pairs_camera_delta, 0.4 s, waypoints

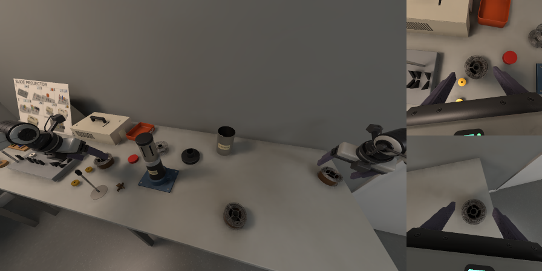R 562 141 571, 22 48 85, 82 38 -43, 104. L -494 97 605, 5 40 91, 100 -4 -3, 104. Base. Head 7 41. Camera 554, 0 -75 -66

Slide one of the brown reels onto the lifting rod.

R: position x=+0 y=+0 z=+0 | L: position x=+10 y=-12 z=+27 rotation rx=-1.8 ry=+0.0 rz=+4.4 | base forward=+0 left=+0 turn_left=+0.0
